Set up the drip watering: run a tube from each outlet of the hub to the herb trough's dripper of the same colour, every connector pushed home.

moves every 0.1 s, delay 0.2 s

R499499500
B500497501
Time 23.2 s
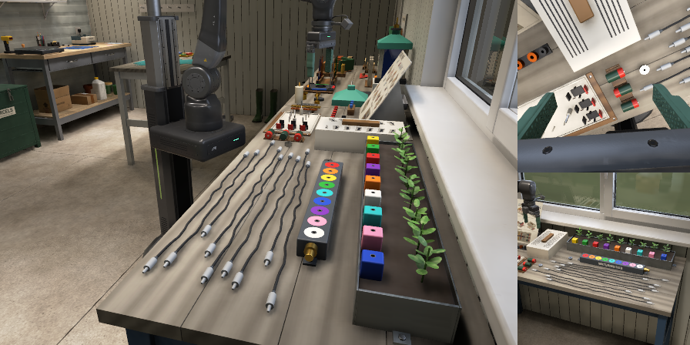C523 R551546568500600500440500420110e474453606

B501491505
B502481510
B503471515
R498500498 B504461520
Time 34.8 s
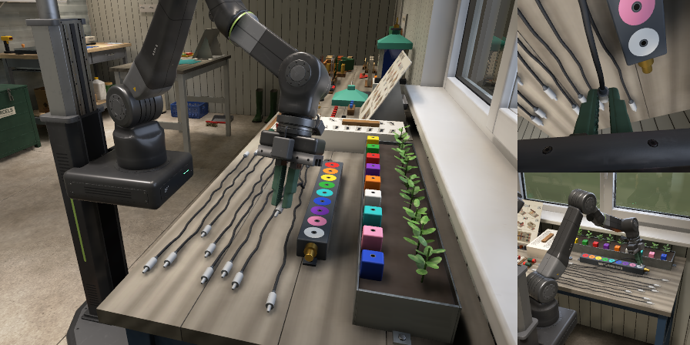C523 R511578405485597479581500442011e467475478

R510489515518517483500
R510491516516517482500
R511493516515517481500
R512495516514516480500
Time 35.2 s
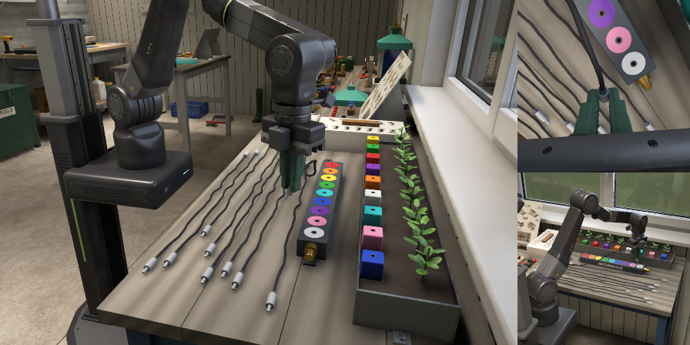C523 R516573411508600506565500424011e461473475

R513498517513516479500
R514500517512516479500
R516504517510516479500
R517510515508515480500
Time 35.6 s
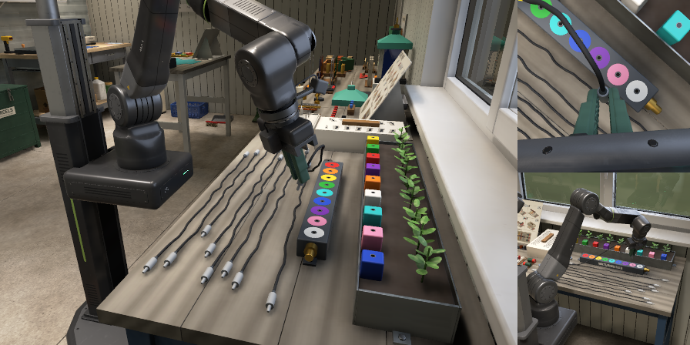C523 R521572418539590519544499410011e454470474

R516517513506513483500
R514523509504509487500
R510526506502505493500
R505523504
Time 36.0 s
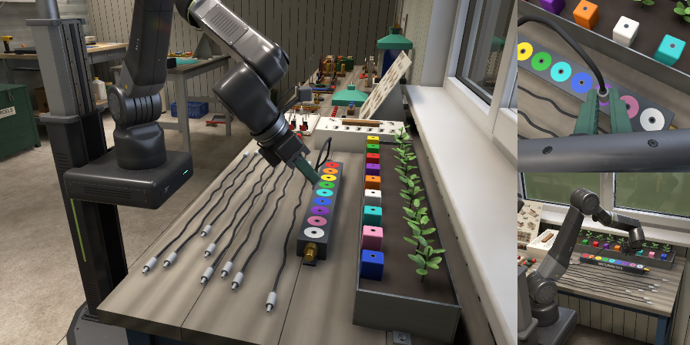C523 R529578423565574517525500403011e454471472

R501513503
hold
hold
hold
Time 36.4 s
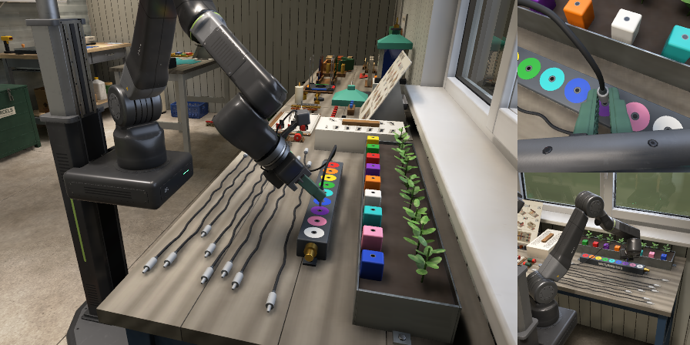C523 R531586424569571516522500403011e457474469

hold
R500502501
R500505501
R500507502
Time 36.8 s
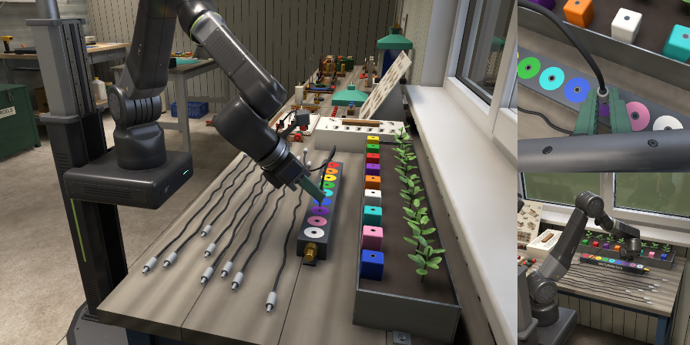C523 R531586424569571516523500403011e457474469

R499507502
R499508501
R499508501
R499512501
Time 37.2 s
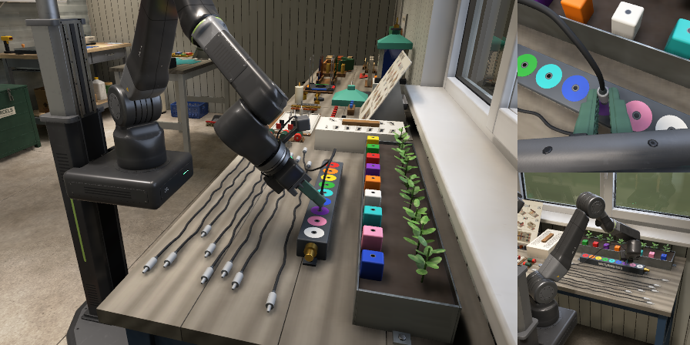C523 R531589424569571516523500403011e458476467

R500515501
R500517501
R500521501
hold
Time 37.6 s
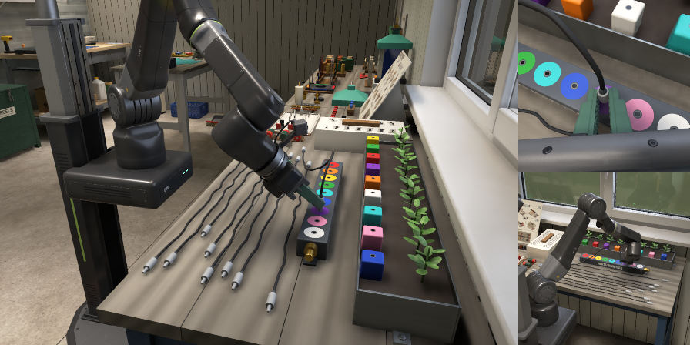C523 R531590424570569516523499403011e458477465

hold
R500510501
R500505501
R500501501
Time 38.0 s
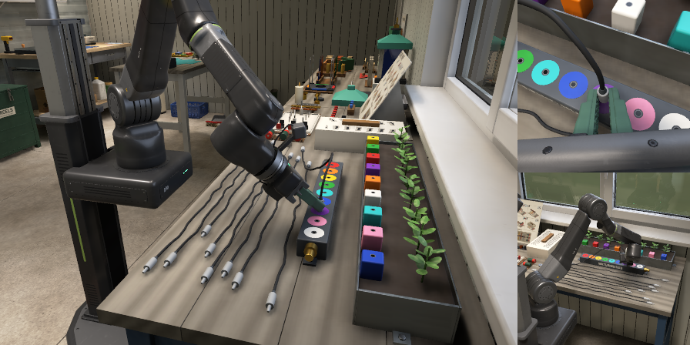C523 R531591424571569516523499403011e458478465

R500497501
hold
R500496501
hold
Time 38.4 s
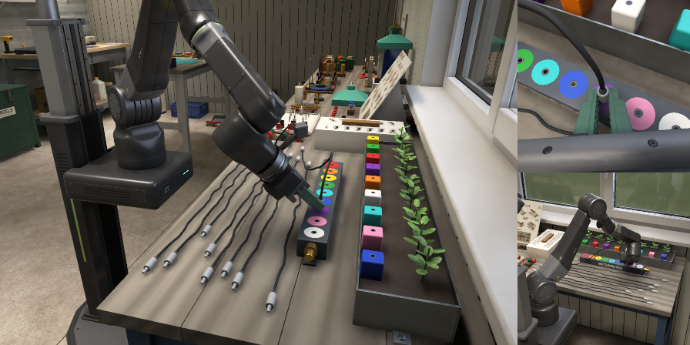C523 R531591424569571516523500403011e458477466

hold
R499496501500500499510
R499496501500500499508
hold
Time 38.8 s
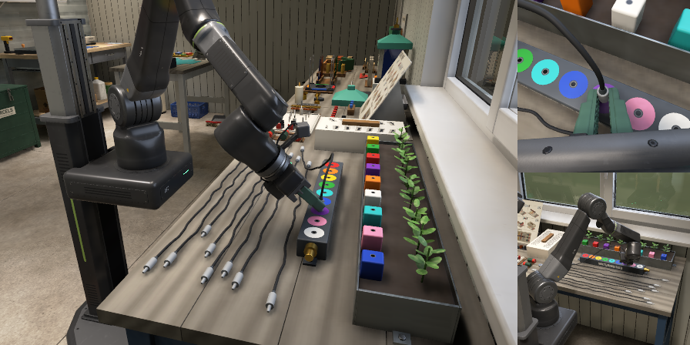C523 R531591424568571516523500403011e458477466

hold
R499497501
hold
R495496500
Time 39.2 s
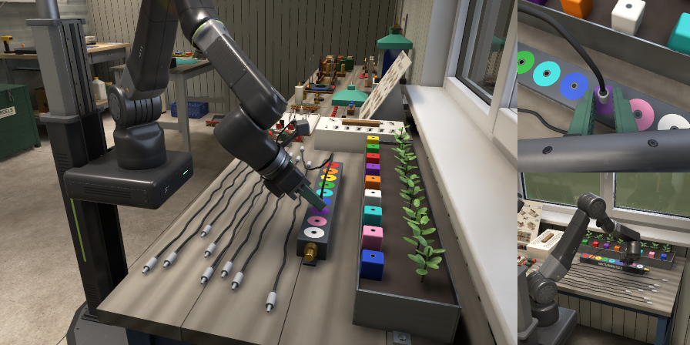C523 R531590424569571516523500403019e458476467

R488486498
R480473498
R476462499499501500500
R477454505499504503500
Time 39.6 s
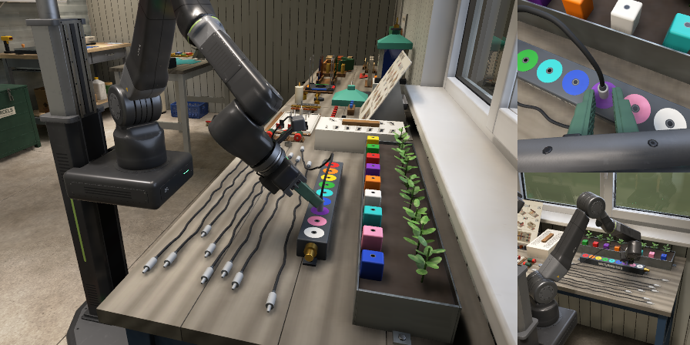C523 R527585423569571516523500403019e454473469

R481449514499509508500
R486452524498512512500
R491461532498514513500
R496472536499515513500
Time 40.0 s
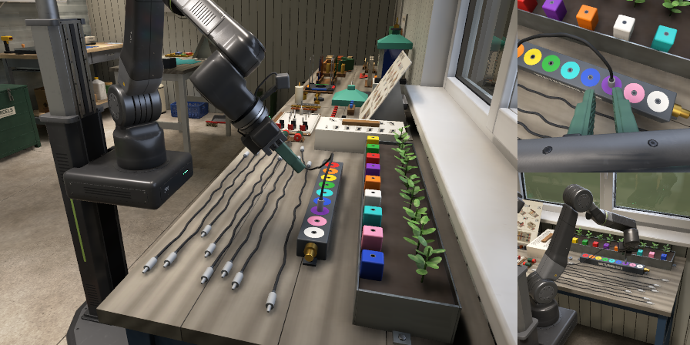C523 R519565428563578507511500401019e443460486

R499480537500515513500
R501486536500515513500
R501490535501515513500
R502493537503517514500
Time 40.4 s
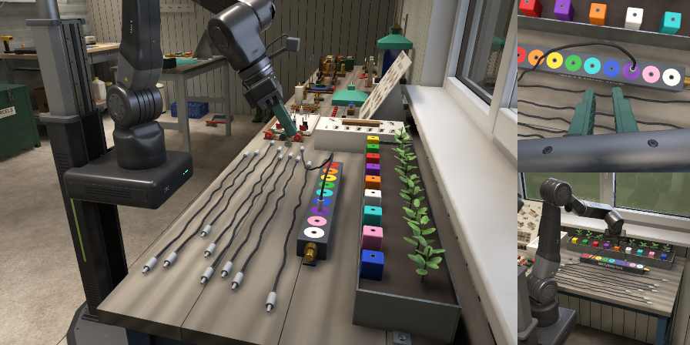C523 R518555443547588495490499401019e436454504

R503494540504519515500
R504496542505520517500
R505498543507522518500
R506501543509523517500
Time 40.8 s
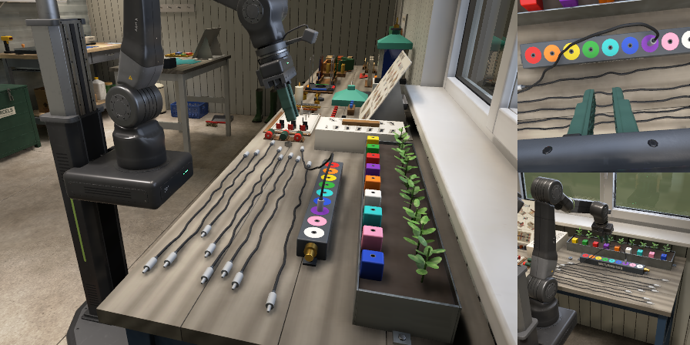C523 R520553460524597490464499407019e437453511

R507503543511523517500
R507504542512522516500
R508506541513522515500
R508507542515523514500
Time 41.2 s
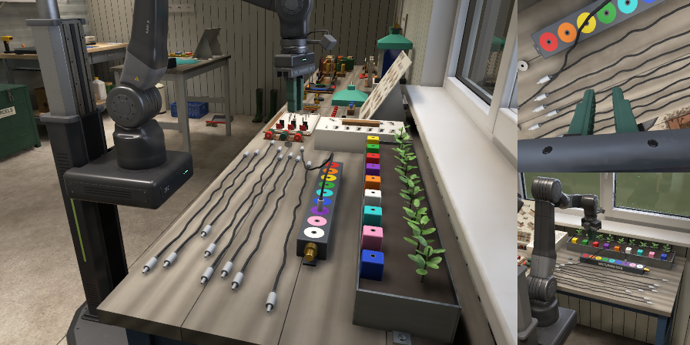C523 R523554478498600501436499423019e448456512

R509509542516523513500
R510511543517523511500
R511514544518523509500
R512518546519523508500
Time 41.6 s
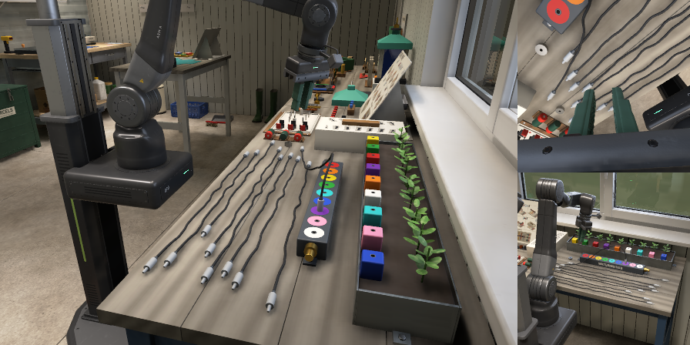C523 R527558496483595526414499448019e459461511

R513523547520523507500
R513530547519522505500
R512536545518520503500
R510539539515517501500
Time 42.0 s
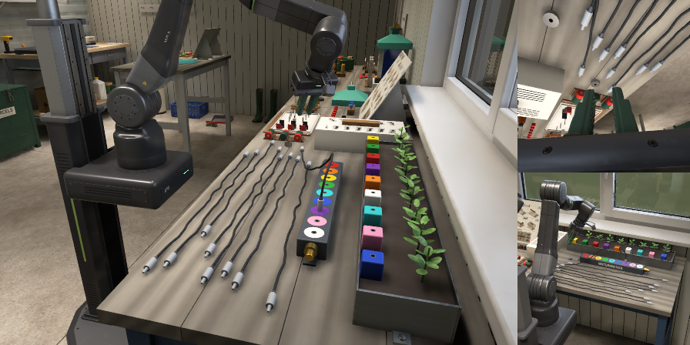C523 R533568515487583555402499478019e468466510

R507539530512514500500
R504536521508509499500
R502531514504505499500
R501521508
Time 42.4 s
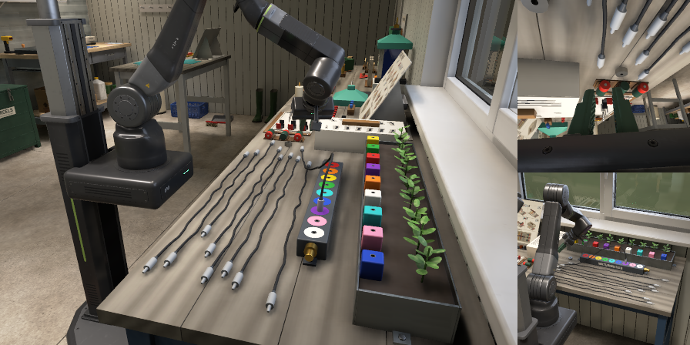C523 R537584529498572570400499497019e478473510

R500509503
hold
hold
hold
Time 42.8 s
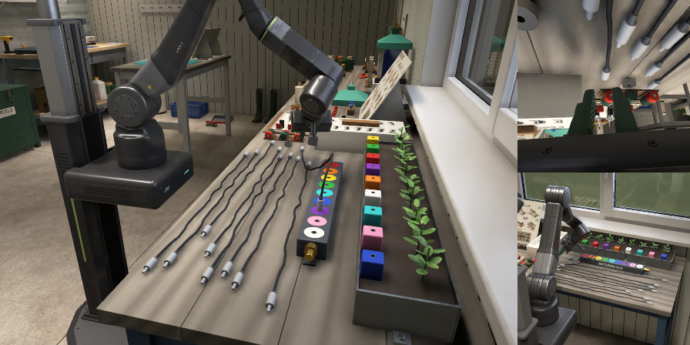C523 R537589531499571571400500499019e481475510

hold
hold
R499500499
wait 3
R498503506500503500500
R497507513500506500500
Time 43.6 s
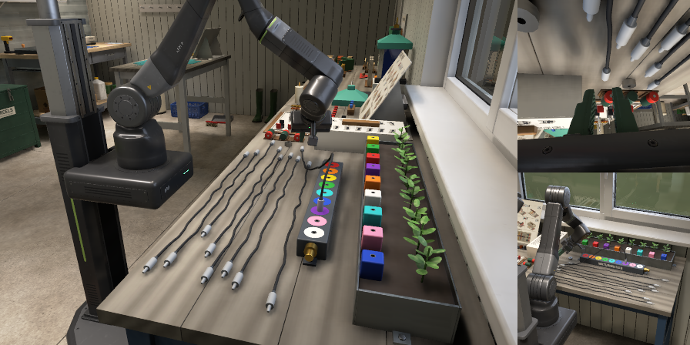C523 R537590531499571571400500499019e481475509

R496512517500508500500
R497514519500509500500
R497516518500507500500
R498516516500504500500
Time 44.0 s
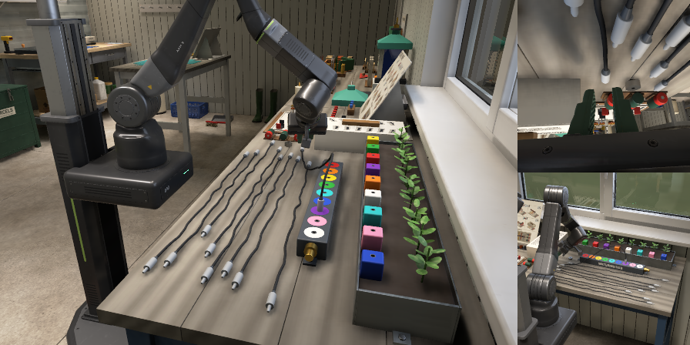C523 R536594537507571570400500510019e481475512

R499515511
R499513508
R499509504
R499505501
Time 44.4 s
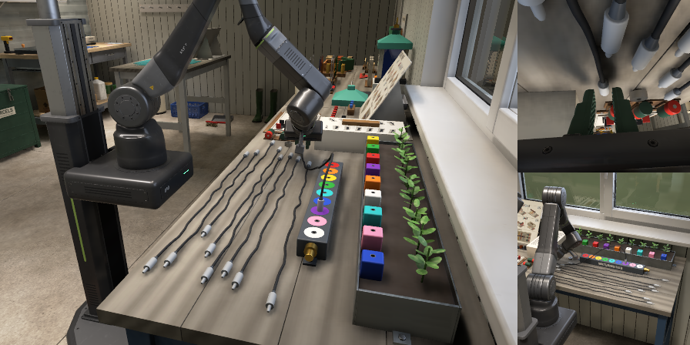C523 R536601543509571570401500513019e485478514

hold
hold
R499500500500500500481
hold
hold
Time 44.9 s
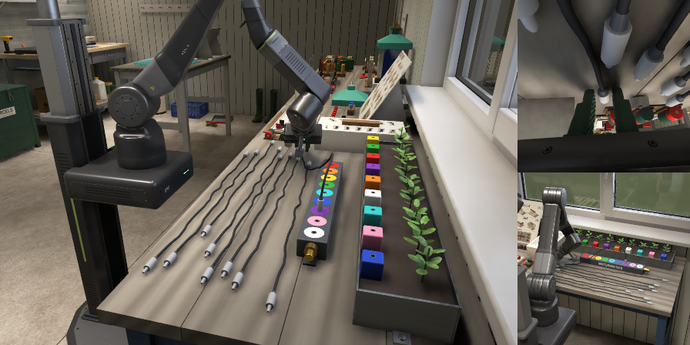C523 R536602543509571570401500513019e485479514

hold
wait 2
R499488497
R499474494
R500460490498499500500
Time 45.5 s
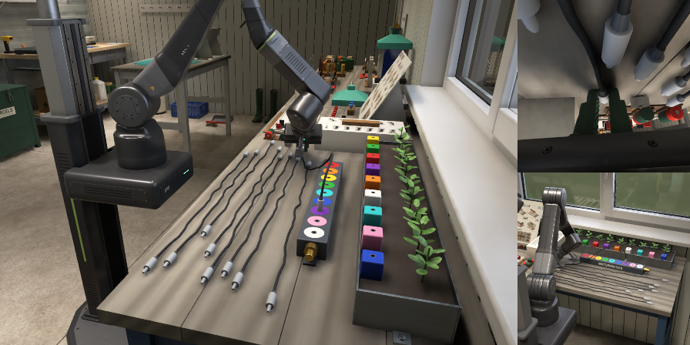C523 R536602543509571570401500513011e484478514

R502453486496498500500
R505446481492497500500
R507443478489496501500
R508442475486495501500
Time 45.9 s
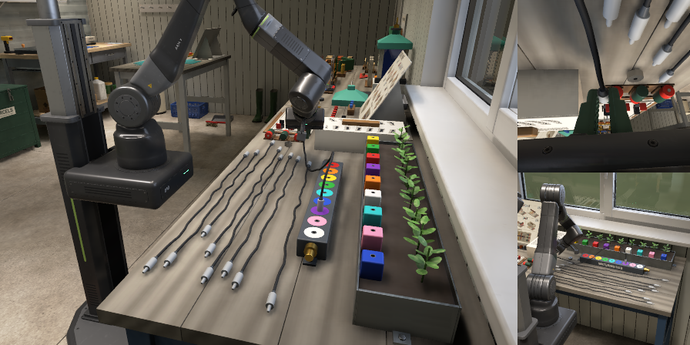C523 R537585538508574567401500511011e472468515

R509443473484495501500
R510444470482494500500
R512445468480493500500
R513447466478492500500
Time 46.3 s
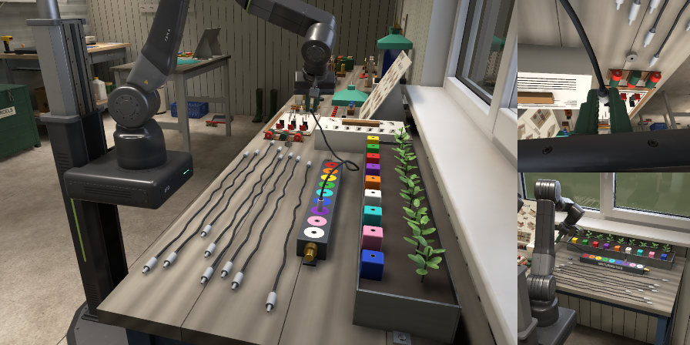C523 R541560527502586550400500504011e460461517

R514448464477492499500
R515451460476491498500
R517455457475491497500
R518461453475491496500
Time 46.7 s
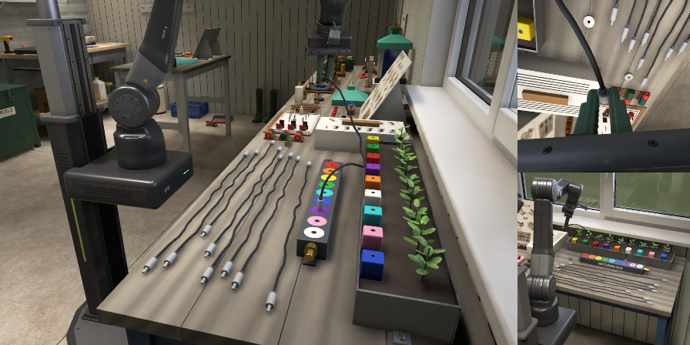C523 R547538512499598521400500493011e459461519

R519468451475491495500
R519478447475491495500
R520488445476491494500
R520501445477491494500
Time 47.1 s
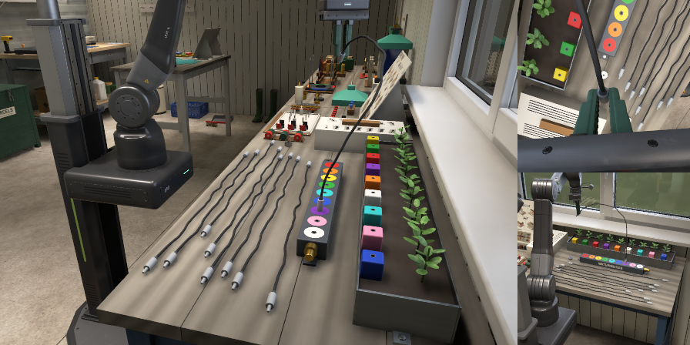C523 R554522491504599485402501480011e462462519

R519514447478491493500
R518531453480492493500
R515545461481493493500
R510556473483493494500
